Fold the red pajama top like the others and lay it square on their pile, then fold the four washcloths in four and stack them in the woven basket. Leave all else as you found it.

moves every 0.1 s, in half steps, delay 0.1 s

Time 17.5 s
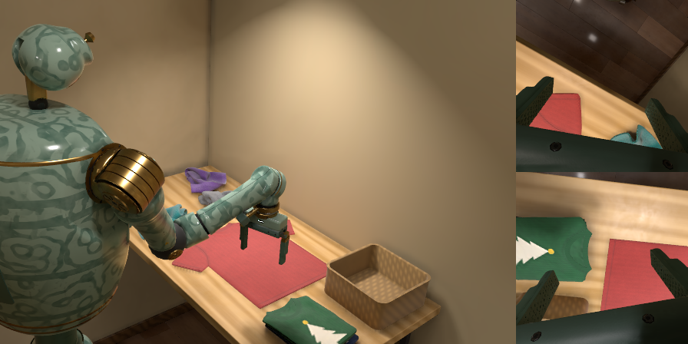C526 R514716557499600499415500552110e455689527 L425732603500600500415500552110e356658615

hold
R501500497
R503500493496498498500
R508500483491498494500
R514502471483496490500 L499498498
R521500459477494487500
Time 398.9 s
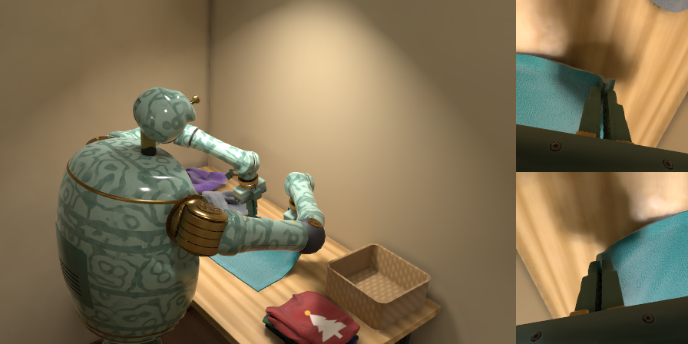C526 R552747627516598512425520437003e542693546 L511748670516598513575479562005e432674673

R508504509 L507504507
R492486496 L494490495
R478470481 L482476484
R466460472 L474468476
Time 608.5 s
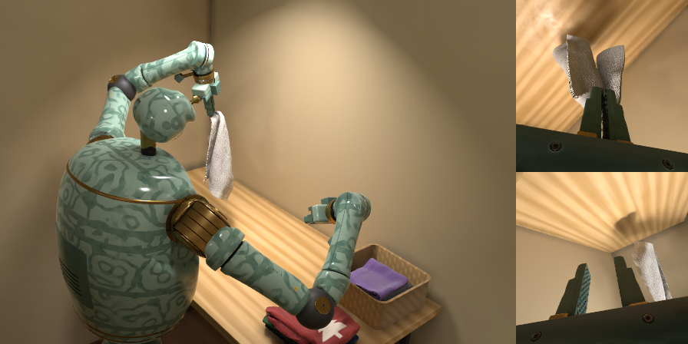C526 R551706591465559573407488465030e543710494 L472659678517595526535470589004e397641675

R480498509512496499500 L571488459504514499500
R480498509511496498500 L566490462504510499500
R481498508509496499500 L559492462503508501500
R483500507507496500500 L554494466503508501500
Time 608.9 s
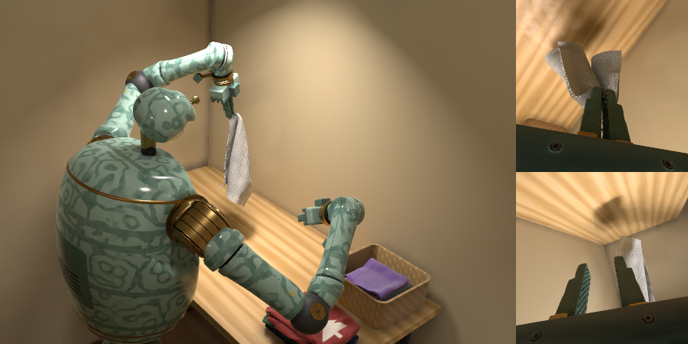C526 R547706593463553577408493461030e540714495 L487657669518594527543467584004e412636672

R485500506506498498500 L549494469503508501500
R487498506508498497500 L546496471502508499500
R487498506509498499500 L541498472502506499500
R487500506507498500500 L536498475503506501500
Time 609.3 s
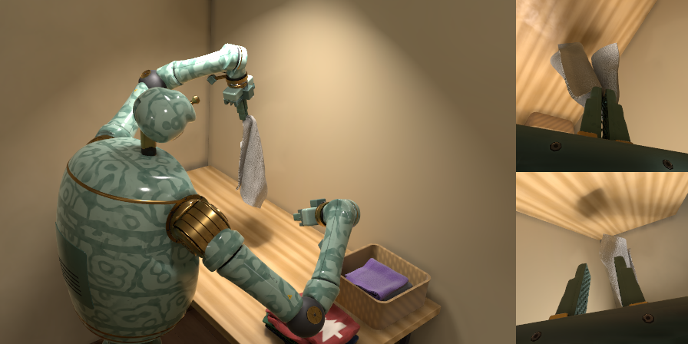C526 R544706595462549579409496459030e538717495 L498656662519594528548466581004e424634668

R489500505504498499500 L533498477503506501500e537504487
R491498504504498499500 L531498479502506499500
R491500504504498499500 L528498481502504499500
R492500503504498499500 L525498483503504501500
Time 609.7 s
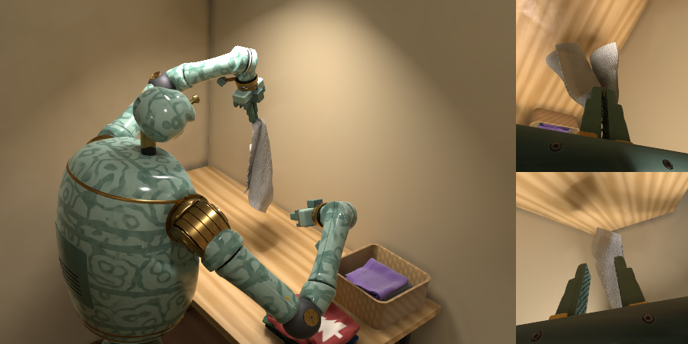C526 R542706596461546580410498457030e537719496 L506656658520594528551465578004e432634664

R494498502 L520498484503504501500
R494498502503500498500 L519500485
R494498502 L515498490500504500500
R496498501503500501500 L508498494
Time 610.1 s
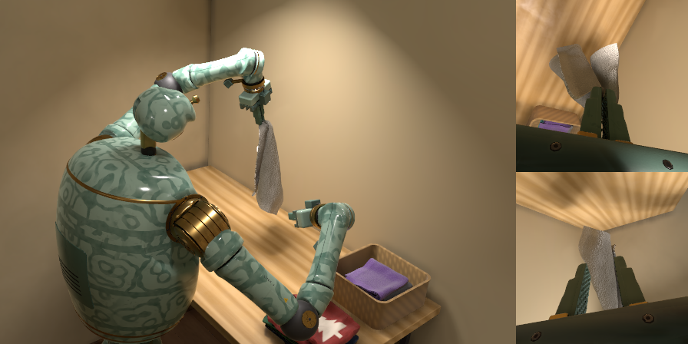C526 R540706597461544581410500457030e535720497 L511656654520594529553465577004e437633661

hold
hold
hold
hold
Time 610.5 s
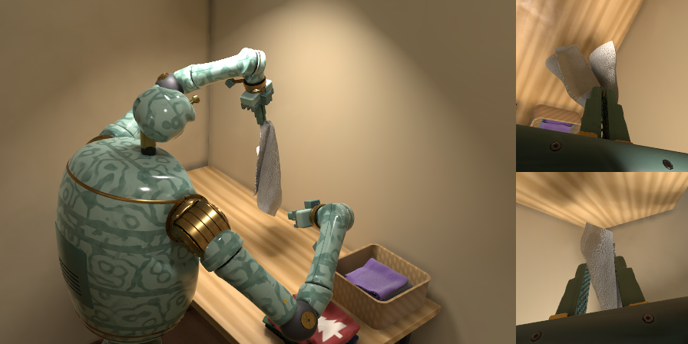C526 R540706597461543581410500457030e535721496 L511656654520594529554465576004e438634660

hold
L497498499
hold
hold
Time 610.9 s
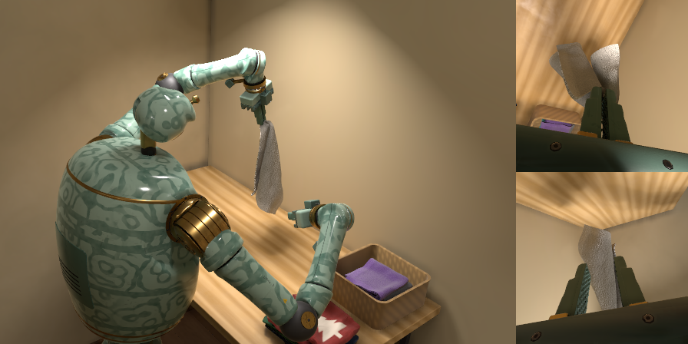C526 R540706597461543581410500457030e535721496 L511655654520594529554465576004e438634660

hold
hold
hold
hold
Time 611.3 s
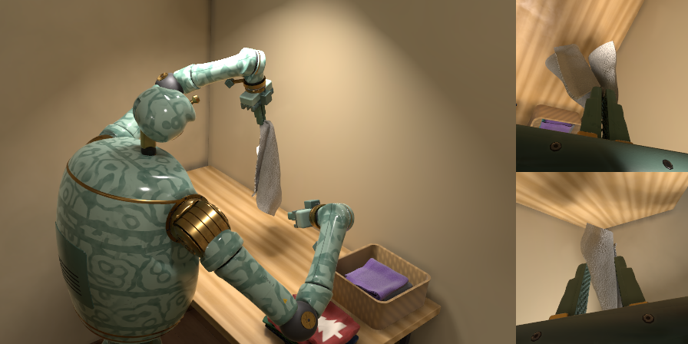C526 R540706597461543581410500457030e535721497 L511655654520594529554465576004e438633660

hold
hold
hold
hold
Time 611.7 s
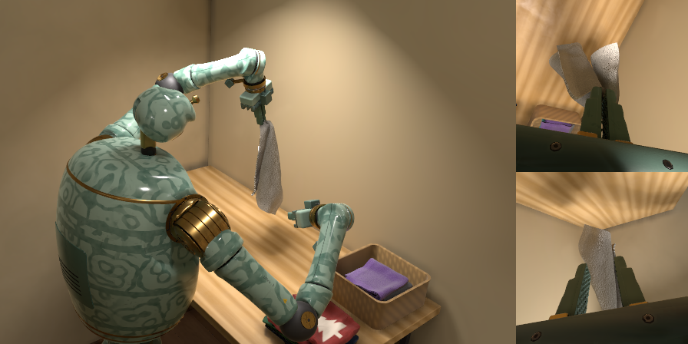C526 R540706597461543581410500457030e535721497 L511655654520594529554465576004e438633660

hold
hold
hold
hold
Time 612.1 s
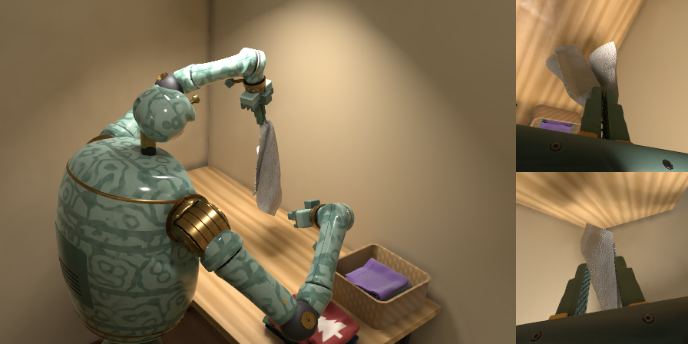C526 R540706597461543581410500457030e535721496 L511655654520594529554465576004e438633660

hold
hold
hold
hold
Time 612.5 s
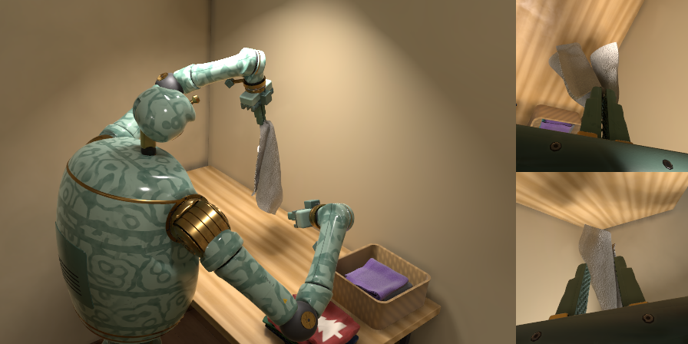C526 R540706597461543581410500457030e535721496 L511655654520594529554465576004e438633660

hold
hold
hold
hold
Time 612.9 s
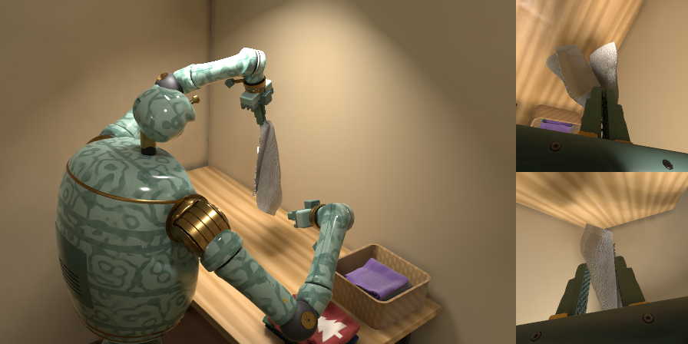C526 R540706597461543581410500457030e535721496 L511655654520594529554465576004e438633660

hold
hold
hold
hold
